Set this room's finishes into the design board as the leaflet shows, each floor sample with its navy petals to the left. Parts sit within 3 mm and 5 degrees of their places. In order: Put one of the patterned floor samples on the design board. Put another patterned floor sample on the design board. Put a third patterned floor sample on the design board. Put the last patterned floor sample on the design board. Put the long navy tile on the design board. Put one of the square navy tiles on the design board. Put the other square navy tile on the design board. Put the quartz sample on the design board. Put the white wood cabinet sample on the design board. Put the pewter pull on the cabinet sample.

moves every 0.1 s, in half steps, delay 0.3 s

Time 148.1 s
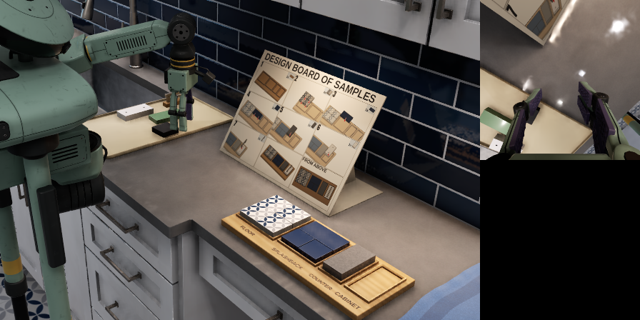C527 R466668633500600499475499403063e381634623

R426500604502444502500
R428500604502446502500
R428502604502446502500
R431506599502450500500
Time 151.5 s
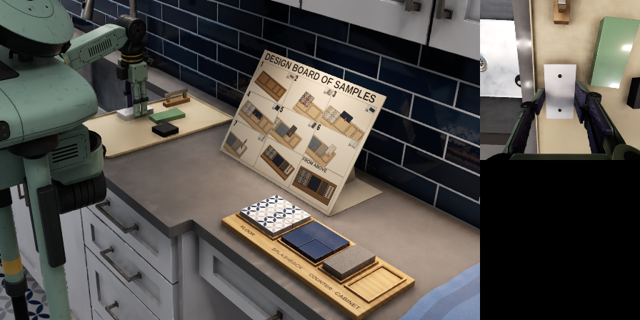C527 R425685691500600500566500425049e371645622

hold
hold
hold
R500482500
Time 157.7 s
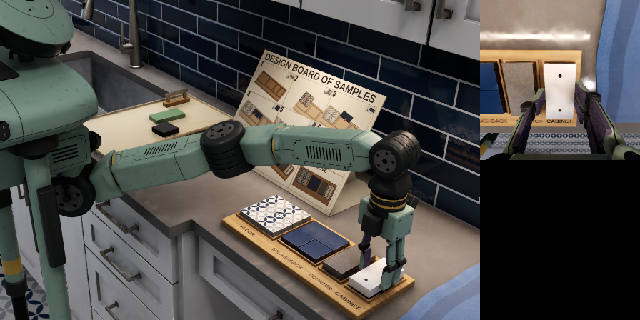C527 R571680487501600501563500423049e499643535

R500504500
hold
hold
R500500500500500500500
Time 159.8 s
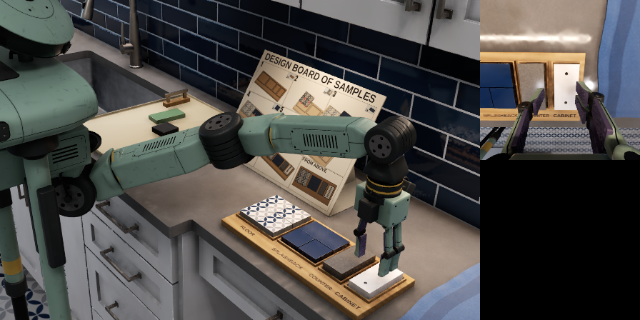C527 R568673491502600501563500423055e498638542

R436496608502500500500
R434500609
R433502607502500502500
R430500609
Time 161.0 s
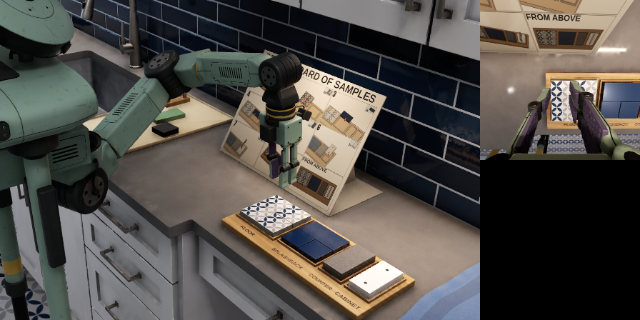C527 R525668562506600504563499423033e453632619

R432500609e405532541
R432500611502500500500e391516528
R434500609504500499500e386502514
R434500609e393506509
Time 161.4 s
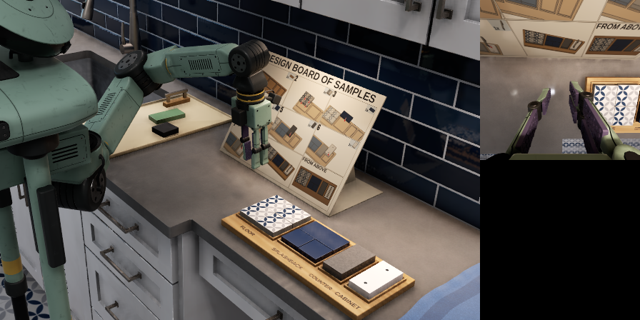C527 R512668582508600505563499422033e437636628

R436500608502500500500e395500498
R437502608502500500500e407506494
R438500612504500499500e414508490
R442500611e423498484
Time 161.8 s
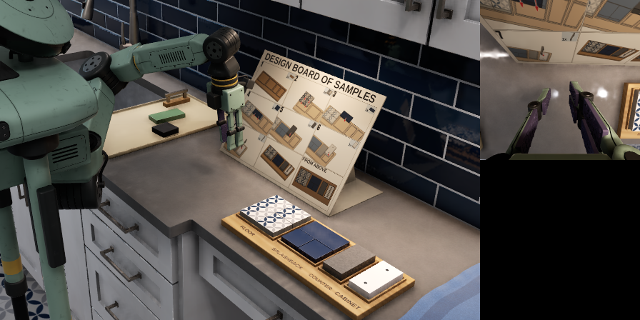C527 R497668606509599507563500422033e413640632

R445500612502498500500e433504486
R445498614503498497500
R449500613e459514492
R451500615504500499500e466492485
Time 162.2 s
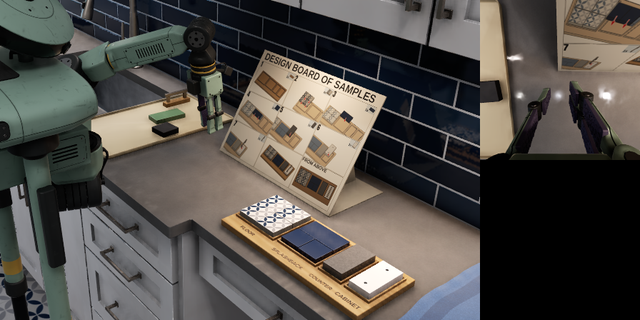C527 R484668629510599508563500422033e394640630

R453500615504500499500e477492489
R456498616503500497500
R458500620503500497500
R463502621
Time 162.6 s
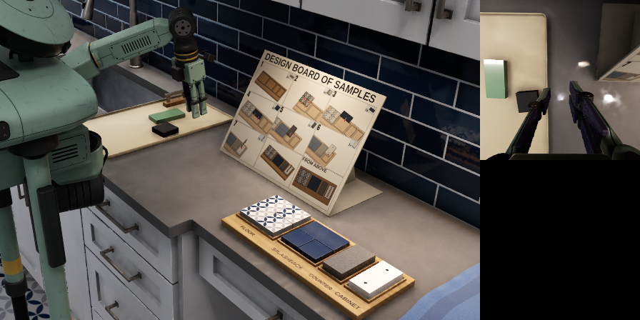C527 R472668654511599509563499423033e385642628

R467500622504500499500
R471500619
R473502612505500497500
R479504603
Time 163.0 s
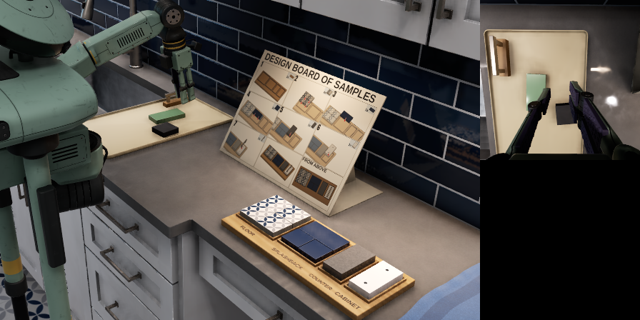C527 R463668680513599510563499422033e386643629

R486504585
R493506569
R498508546
R498508529
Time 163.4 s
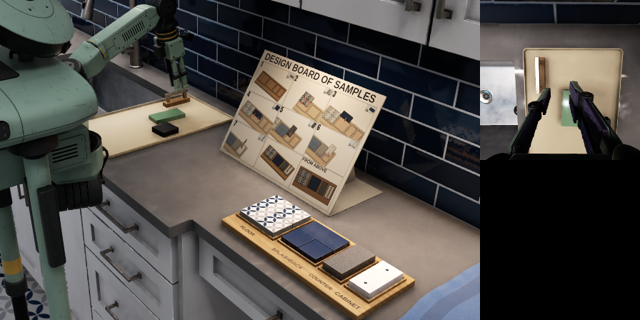C527 R456668704515598511563499422033e396644632

R501506516
hold
hold
hold
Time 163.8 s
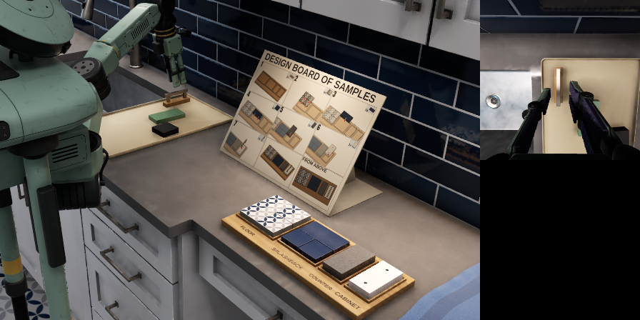C527 R454670715515598511563499422033e407643633

hold
R498510498
R495520497500502500500
R498530498
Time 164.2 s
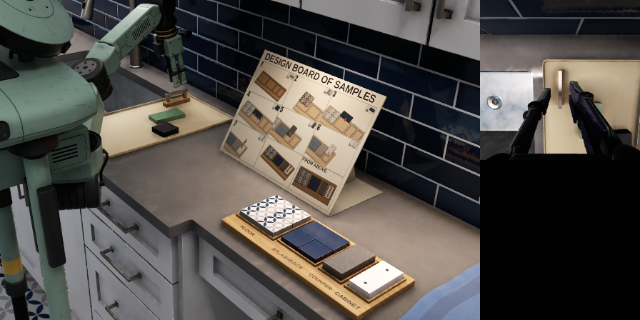C527 R455670716515598512563500422033e408644634

R502532500
R502530502
R503524503500500500483
R502518502
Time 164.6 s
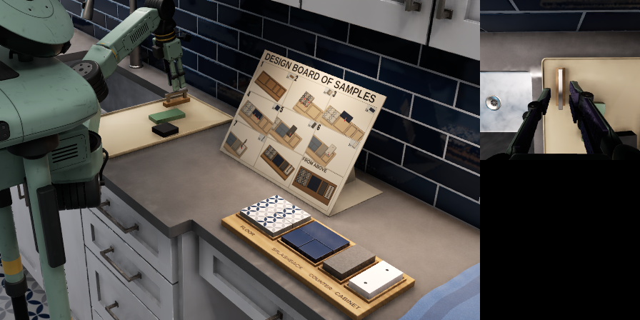C527 R454674715515598512562500422033e404646634

R502512502
hold
hold
R502500500500500500484
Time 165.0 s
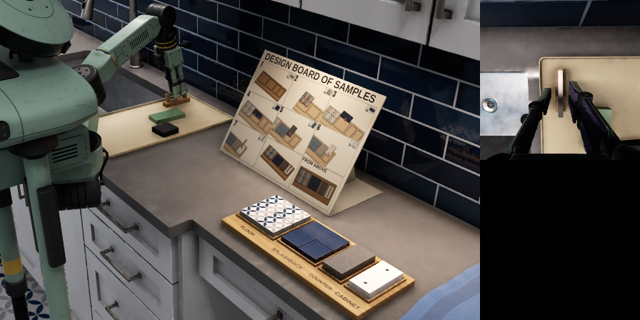C527 R455680716515598512562500422028e403649635

hold
R500500500
hold
hold
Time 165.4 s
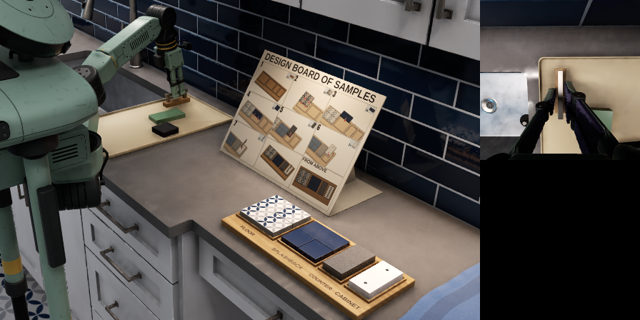C527 R455680716515598512562500422013e403649635

hold
hold
hold
R500482500
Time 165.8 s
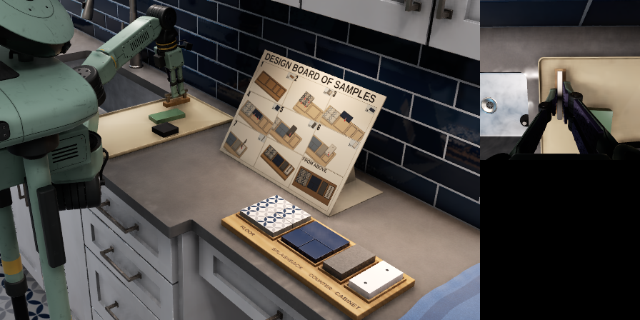C527 R455680716515598512562500422008e403649635

R501464496
R500448473
R499444449
R500454416
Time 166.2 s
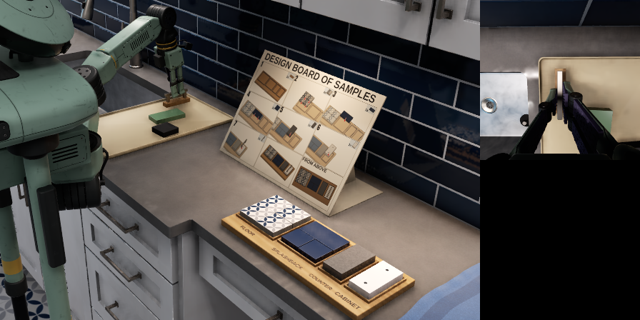C527 R455679716515598512562500422008e403648635

R504472387
R507486374
R512494368
R517498373e449504480
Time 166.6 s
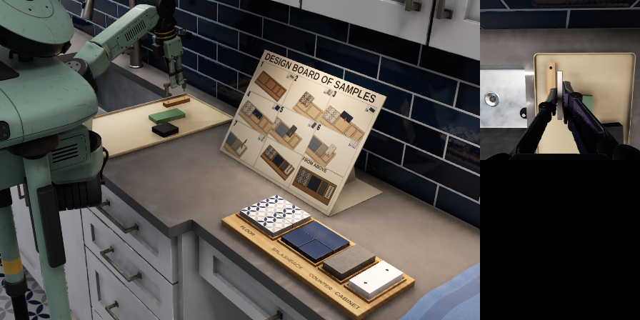C527 R455668705515598513563501422008e396643632

R524500374
R528500375
R532500374
R537500377
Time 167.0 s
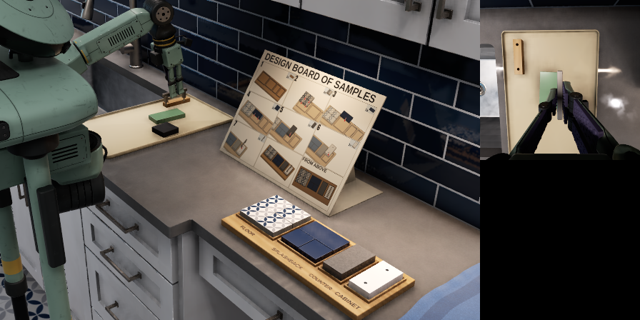C527 R458666678515598514563502422008e379643626

R541502378
R545500380498500498500
R550500383
R558500379
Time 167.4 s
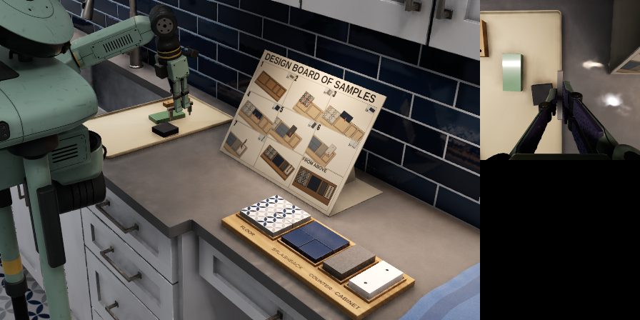C527 R465666651514598513563501422008e375641623

R559500385
R561500386e576484520
R564500390e594496529
R570500391e612498527
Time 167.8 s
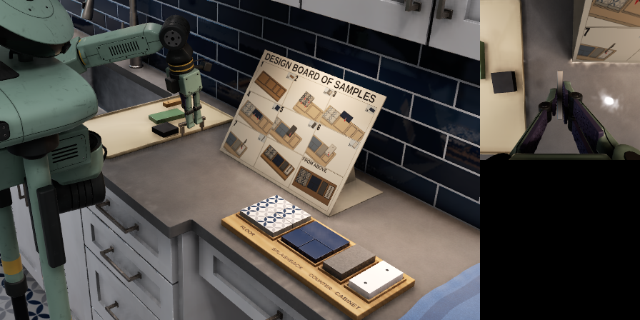C527 R475667626515598513563501422008e380634623

R571500393e615486512
R575500392e626490505
R574500396e633500500
R577500395e638500486
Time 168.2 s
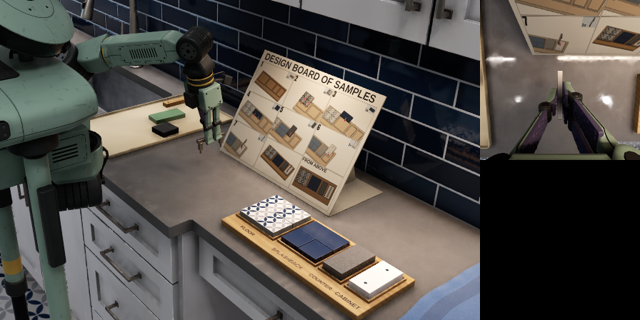C527 R489666602515598513563501422008e400631627

R578500399e640506476
R580498397e633498461
R580500397e626500450
R580500399e620506441
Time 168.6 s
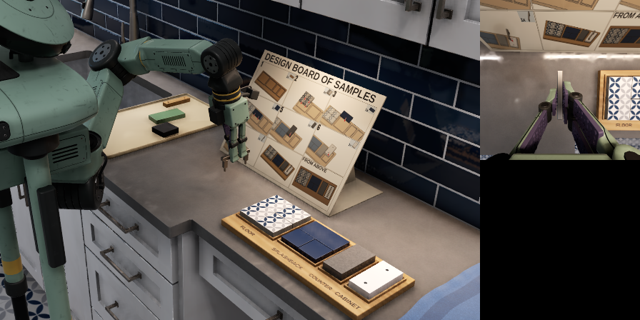C527 R505667579514598513563501422008e428629626

R581500401e608500432
R579500401e591490421
R579500401e584488414
R579500401e580494407
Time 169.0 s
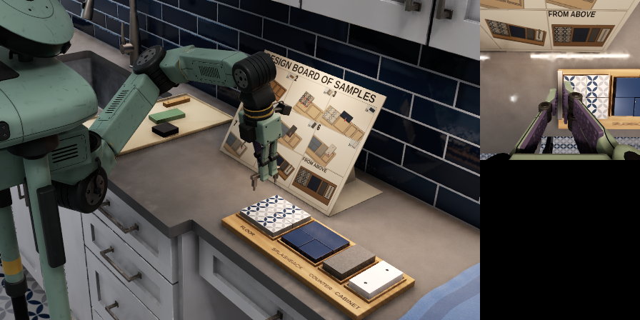C527 R522667557514598513563501422008e457629615

R579500401
R576500399
R574498398
R574500396
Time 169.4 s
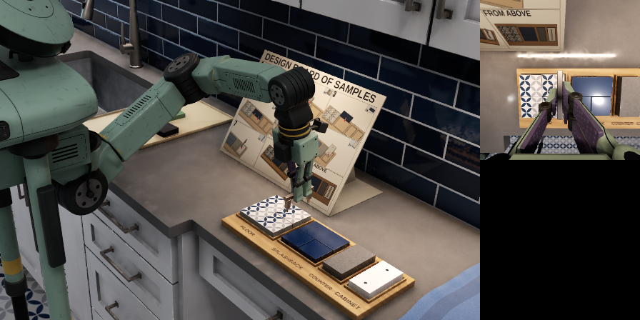C527 R539667535514598513563501422008e477628596

R573502394498500498500
R567506402
R558508410499500496500
R547512424
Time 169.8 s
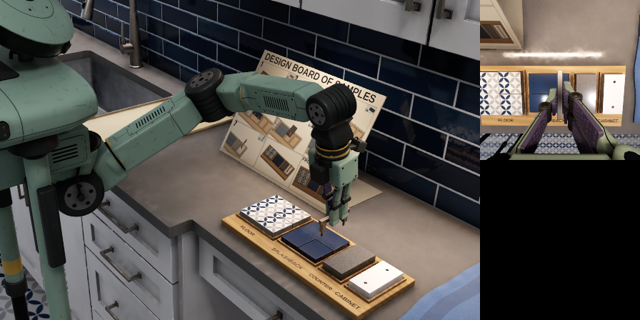C527 R555667512513598513563501422008e490629571

R536516441
R525518464
R515518482
R507510496
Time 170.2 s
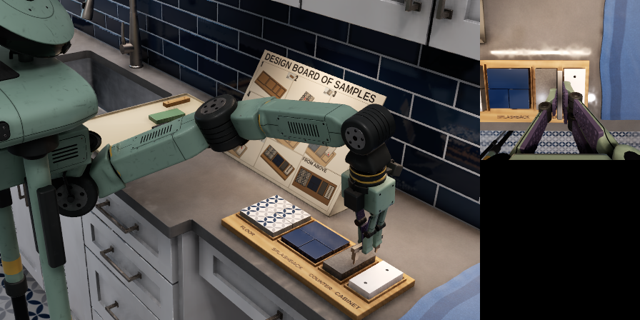C527 R567669492513598512563501422008e496634544

R504504499
hold
hold
hold
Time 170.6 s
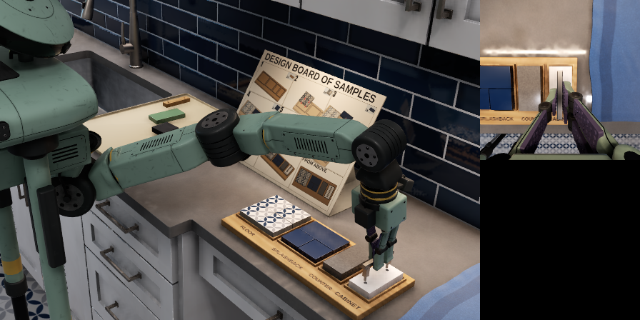C527 R571672487515598512563500422008e496637537

R500500502
R502502502
R504504501
R502508502
R500510500
R500512500
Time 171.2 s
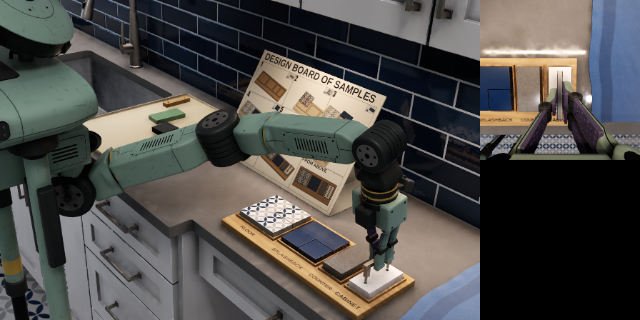C527 R571672487515598512563500422008e497637537

R500516500
R500500500
hold
hold
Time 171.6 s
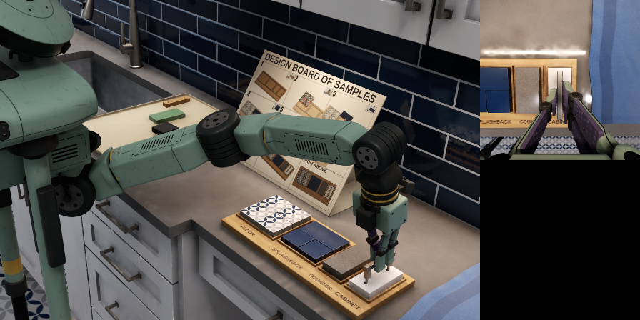C527 R571673487515598512563499422008e497637537

hold
hold
hold
hold
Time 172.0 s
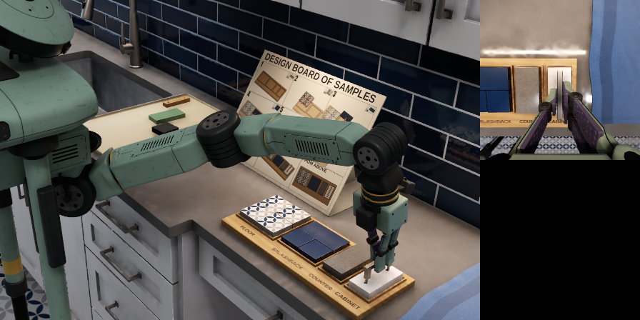C527 R571673487515598512563500422008e497637537

hold
R498500498
hold
R500502500
R500504502
R500508500
R500510500
